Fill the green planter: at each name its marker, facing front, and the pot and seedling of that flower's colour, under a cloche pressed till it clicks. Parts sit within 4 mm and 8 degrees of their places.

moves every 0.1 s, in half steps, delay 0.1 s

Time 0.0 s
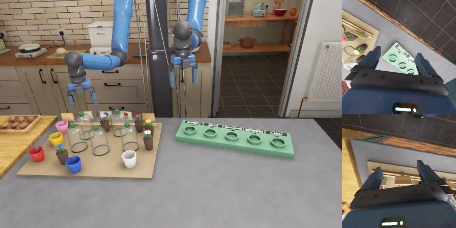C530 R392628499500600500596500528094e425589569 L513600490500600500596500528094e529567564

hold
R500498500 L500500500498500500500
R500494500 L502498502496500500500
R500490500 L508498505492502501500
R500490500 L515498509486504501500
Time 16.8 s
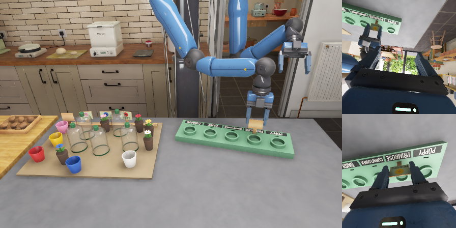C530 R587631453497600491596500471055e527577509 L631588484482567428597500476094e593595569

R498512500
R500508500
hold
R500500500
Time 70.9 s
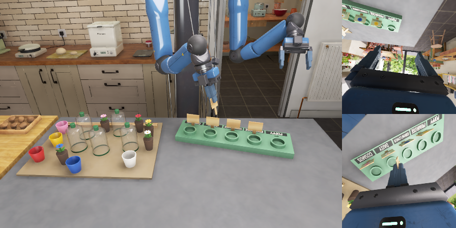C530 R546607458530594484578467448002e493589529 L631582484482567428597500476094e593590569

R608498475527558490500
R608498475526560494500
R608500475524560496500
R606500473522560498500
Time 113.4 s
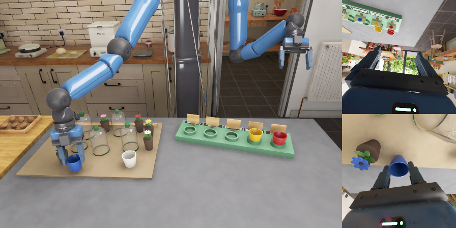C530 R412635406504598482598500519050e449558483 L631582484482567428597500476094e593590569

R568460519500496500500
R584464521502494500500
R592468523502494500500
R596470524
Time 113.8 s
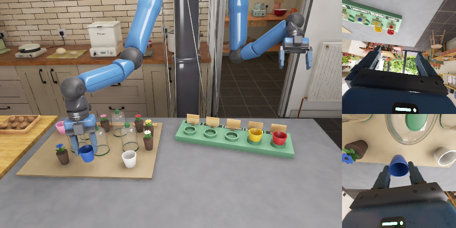C530 R426627410504598483598500522050e459570492 L631582484482567428597500476094e593590569

R598472524500496498500
R600474524500494498500
R598476524500494500500
R598476524500494500500
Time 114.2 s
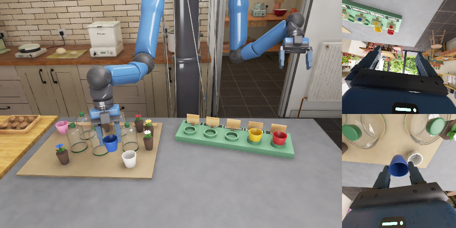C530 R448621415504598483597500525050e470578500 L631583484482567428597500476094e593590569

R600476524502494498500
R600480524502494498500
R600486524
R600494524500496500500
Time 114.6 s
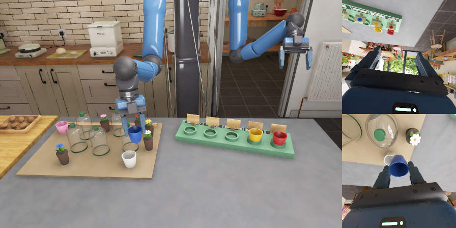C530 R469616420505598483596500529050e479582506 L631582484482567428597500476094e593590569

R600500526500494500500
R600506526500494498500
R598512524500494498500
R598514524500494500500
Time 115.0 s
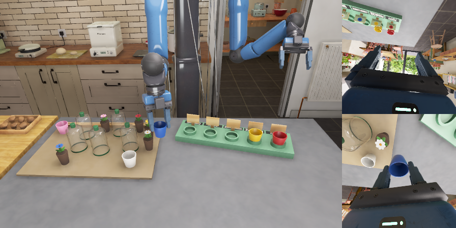C530 R492616426505598483595500533050e486584511 L631583484482567428597500476094e593590569

R600514526500494500500
R600514524
R598516524500496498500
R598516526500494498500
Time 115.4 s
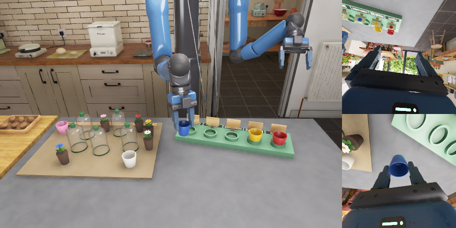C530 R514619431506598483593501536050e492585515 L631583484482567428597500476094e593590569

R600516526500494498500
R600514524500494498500
R598514524500494500500
R594514523500496500500
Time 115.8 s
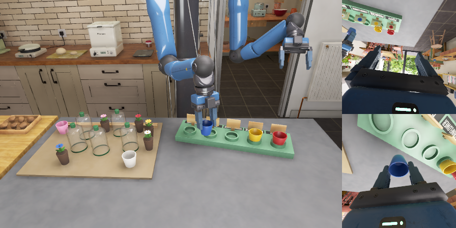C530 R536623437507598483592500540050e498585516 L631582484482567428597500476094e593590569

R590512523500496498500
R576510520500496498500
R557508513500496500500
R537506509
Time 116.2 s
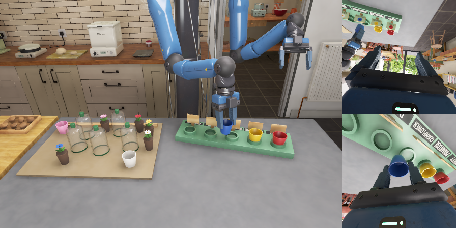C530 R555626442507598483590501543050e505583515 L631583484482567428597500476094e593590569

R520502504
hold
R500498502
hold
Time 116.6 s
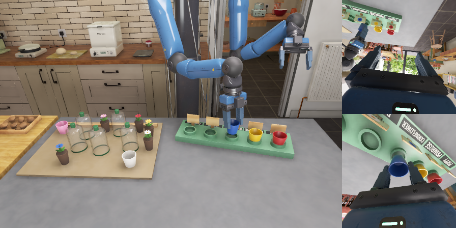C530 R561626443507598483590501544050e508583515 L631583484482567428597500476094e593590569

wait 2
R500506500500500498500
R500514500
R500518500498500498500
R500516500
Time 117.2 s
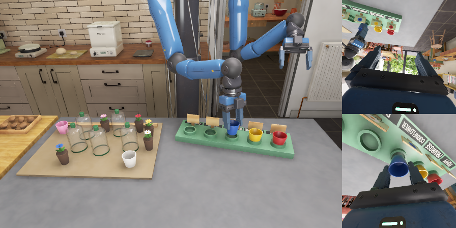C530 R561628443508598484590500544050e507583515 L631583484482567428597500476094e593590569

R500518500
R500518500
R500516500
R500510500
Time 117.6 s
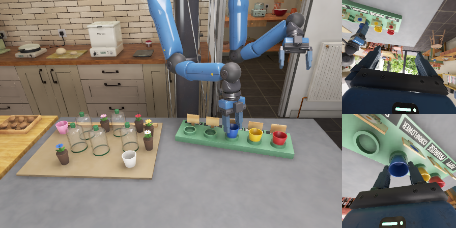C530 R561632443509598483590500544050e506583516 L631582484482567428597500476094e593590569

hold
R500502500
R500500500
hold
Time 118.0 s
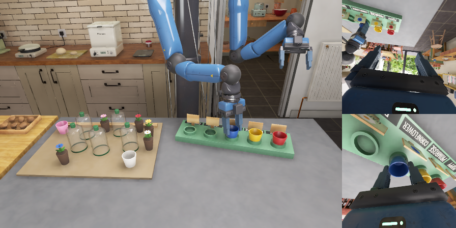C530 R561634443509598483590500544050e506583516 L631583484482567428597500476094e593590569

hold
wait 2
R500500500500500500512
hold
hold
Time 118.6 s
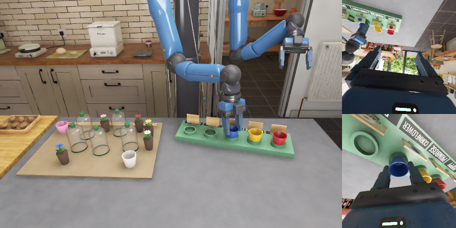C530 R561634443509598483590500544050e506583516 L631583484482567428597500476094e593590569

hold
hold
hold
hold
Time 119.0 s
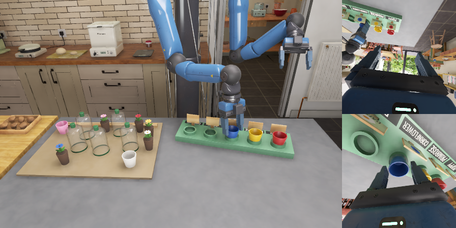C530 R561634443509598483590500544062e506583516 L631583484482567428597500476094e593590569

hold
R500492502
R498482500
R496466500
R492452497
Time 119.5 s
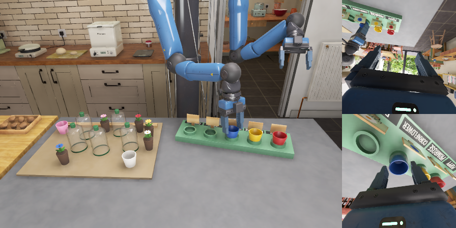C530 R561631443509598483590500544062e506583516 L631583484482567428597500476094e593590569

R477444494
R461444487
R440456481
R422472476500500502503
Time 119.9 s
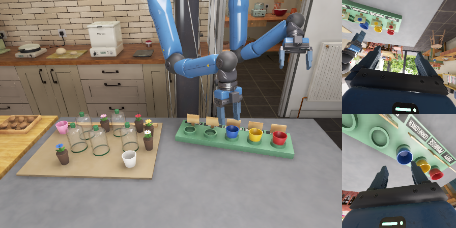C530 R554619441509598482590500544062e505583515 L631583484482567428597500476094e593590569

R407492471
R401504468
R397510468
R399514468502500500500
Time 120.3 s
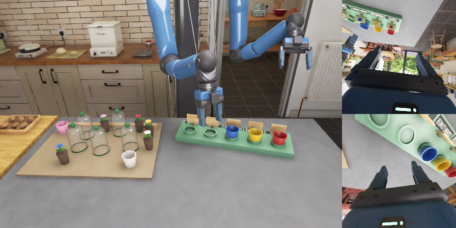C530 R534618434508598483590500544065e499584514 L631582484482567428597500476094e593590569

R399516468
R397514468
R397514468
R397514468
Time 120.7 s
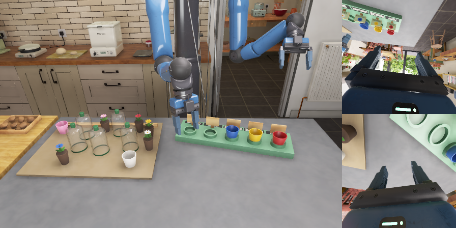C530 R511621427509598484590499544065e492585513 L631583484482567428597500476094e593590569

R399514468500500502500
R399514468
R397514468
R399514468
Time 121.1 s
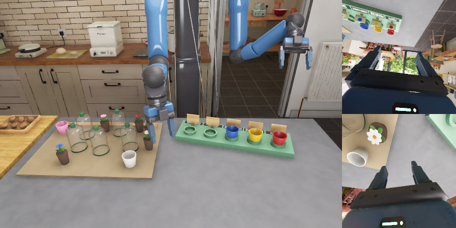C530 R488625420509598484590499544065e485583509 L631582484482567428597500476094e593590569

R403512468
R407512471
R422510478
R440506483
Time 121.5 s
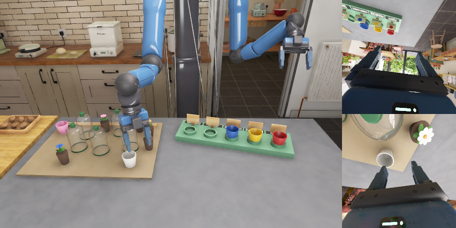C530 R467628414509598484590499544065e478580502 L631582484482567428597500476094e593590569

R463504487500500502500
R479502494
hold
hold
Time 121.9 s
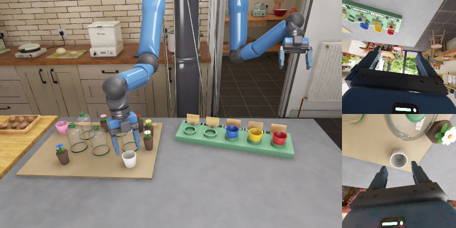C530 R460629411508598484590500544065e474577498 L631582484482567428597500476094e593590569

hold
R500500500
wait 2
R500508502
R500518504
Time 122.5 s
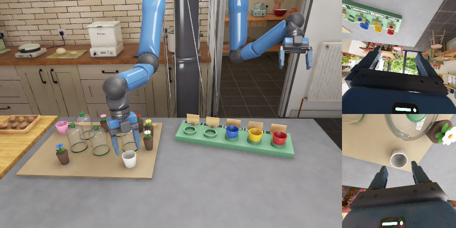C530 R460629411508598484590500544065e474577498 L631582484482567428597500476094e593590569

R500528504
R498532502
R498530500
R500522500500502500481
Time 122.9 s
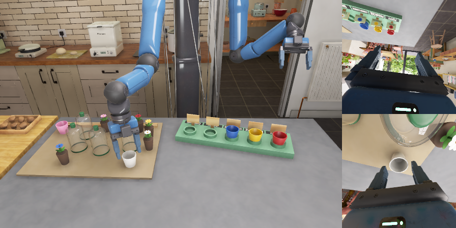C530 R460634412508598484590500544065e474578499 L631582484482567428597500476094e593590569

R500514500
hold
R500502500
hold
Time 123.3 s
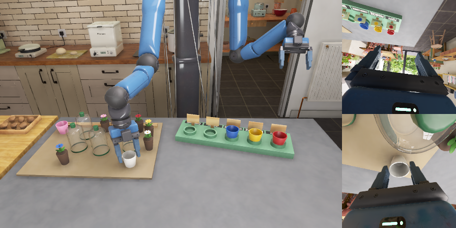C530 R460638412508598484590500543050e474578499 L631583484482567428597500476094e593590569

hold
R500500500500498500496
hold
hold
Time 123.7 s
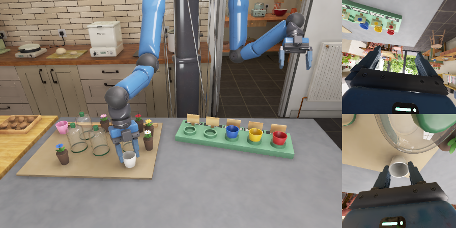C530 R460638412508598484590500544049e474578499 L631582484482567428597500476094e593590569

hold
R502494502
R506486504
R515472507
R527460514
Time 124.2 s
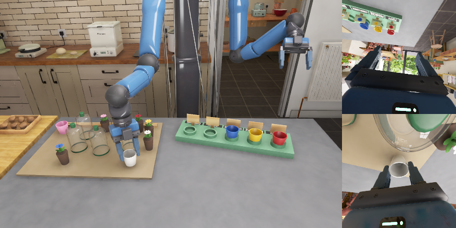C530 R461636412508598484590500544049e474578499 L631583484482567428597500476094e593590569

R544448523
R561442529
R573446534
R581456540
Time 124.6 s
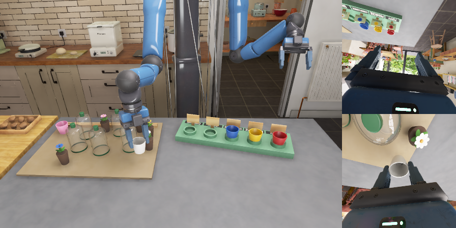C530 R471624417507598484590501544049e478581504 L631582484482567428597500476094e593590569

R588472543
R592486543
R596498545
R598508546
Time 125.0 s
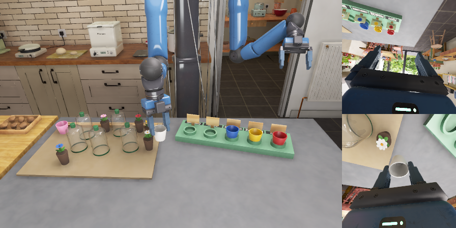C530 R491619427507598484590501544049e485584511 L631583484482567428597500476094e593590569

R598512546
R596514547
R596514547
R596514547
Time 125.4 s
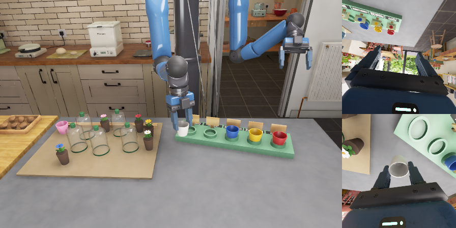C530 R513622437507598484590501544049e490587520 L631583484482567428597500476094e593590569

R592514545
R588514541
R573512536
R556508528
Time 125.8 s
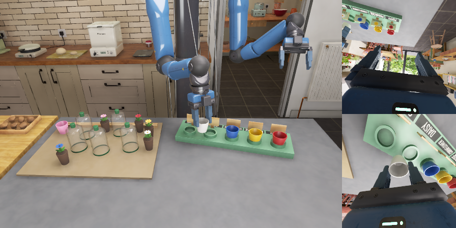C530 R533625447507598484590501544049e493588525 L631582484482567428597500476094e593590569

R535504517
R519502509
R508502503
hold
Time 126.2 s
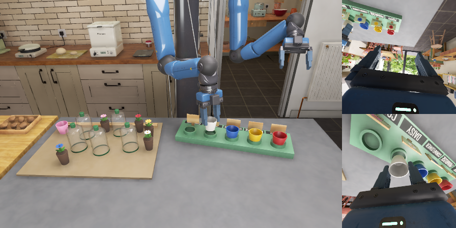C530 R540626450508598484590500544049e495588526 L631583484482567428597500476094e593590569

hold
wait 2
R500510500
R500520498
R500520498
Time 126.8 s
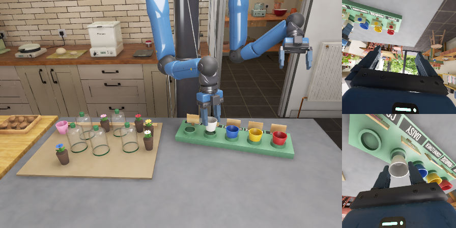C530 R540627450508598484590500544049e495588526 L631582484482567428597500476094e593590569

R500518498500500498500
R500520500
R500518500
R502514502
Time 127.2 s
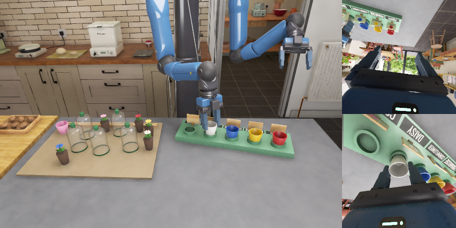C530 R540632449508598484590499544049e495588526 L631583484482567428597500476094e593590569

R502510500
R500506500
hold
hold
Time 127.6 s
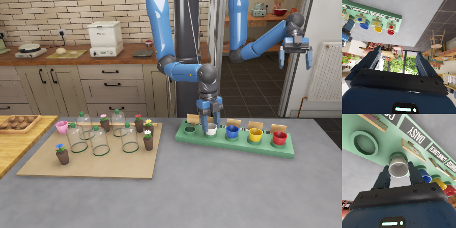C530 R540634450508598484590499544049e495588527 L631582484482567428597500476094e593590569

hold
hold
R500502500500500500513
R500500500
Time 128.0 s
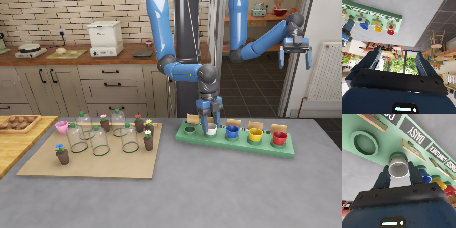C530 R540634450508598484590499544049e495588527 L631582484482567428597500476094e593590569

hold
hold
hold
hold
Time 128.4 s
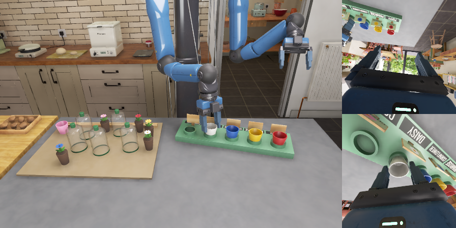C530 R540634450508598484590499544062e495588527 L631583484482567428597500476094e593590569

hold
hold
R500494500
R498486500
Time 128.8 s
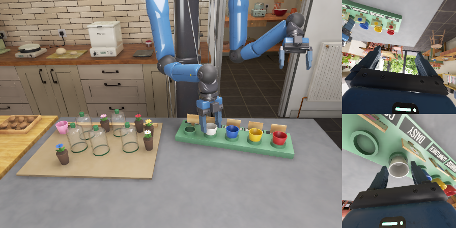C530 R540634450508598484590499544062e495588527 L631582484482567428597500476094e593590569

R496468500
R492454501
R478444502
R460440505500502500500
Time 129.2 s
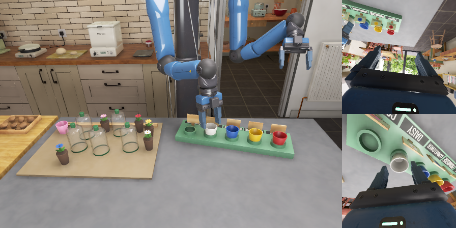C530 R539628450509598484590499544062e495588526 L631582484482567428597500476094e593590569

R439448509500504500500
R421460510500504500500
R407476511500504500500
R398486510498504500503
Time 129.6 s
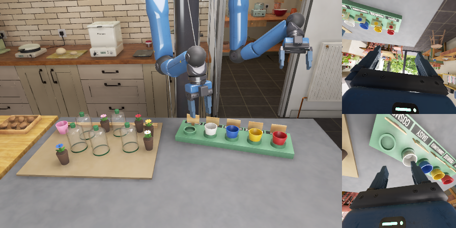C530 R526616451509598483591499542062e491589529 L631583484482567428597500476094e593590569

R394492510494506500500
R394494510490506501500
R394494510490504501500
R394494510490504503500
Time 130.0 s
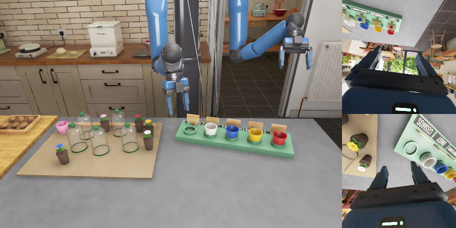C530 R503614453509597479592500539064e486590537 L631582484482567428597500476094e593590569

R393494511492506503500
R391496511494506504500
R393498511494506506500
R391496511496506506500
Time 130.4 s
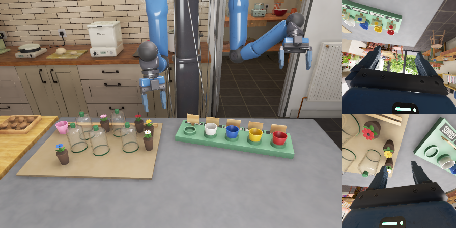C530 R480612456507596473593503536065e485590543 L631582484482567428597500476094e593590569

R391494511498506506500
R391496511498506506500
R391498513500506506500
R391496513502506506500
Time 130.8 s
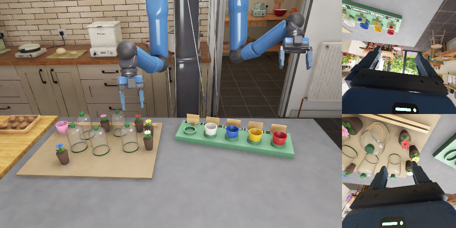C530 R456611459502596471595507531065e484590542 L631582484482567428597500476094e593590569

R391496511
R391498511502504504500
R391498513502506506500
R391496513502506504500
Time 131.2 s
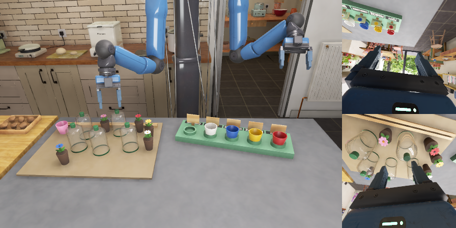C530 R432611462499596472595509528065e478589534 L631582484482567428597500476094e593590569

R391498513502506504500
R393500513502506502500
R393504513504506500500
R395510514506506500500
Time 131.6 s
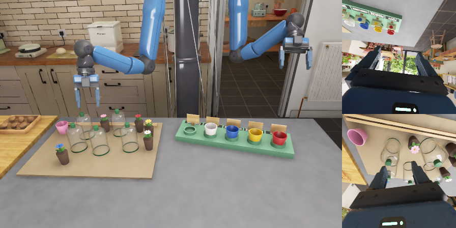C530 R409610465496596473596511524065e466587527 L631582484482567428597500476094e593590569

R401520514508506497500
R405532512508504495500
R417544511507504493500
R429552510506504494500
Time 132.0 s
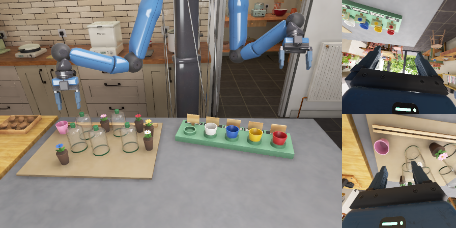C530 R386615468498598479597506521065e452581522 L631582484482567428597500476094e593590569

R446552508506504496500
R464546505504502496500
R480532502
R490518501502500500500
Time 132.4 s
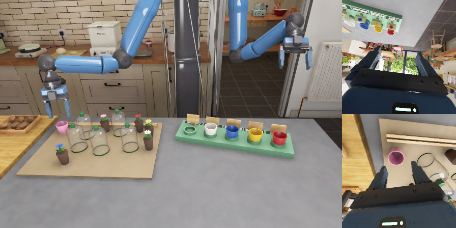C530 R374626469503598482598500519065e442575519 L631582484482567428597500476094e593590569

R496508500
hold
hold
hold
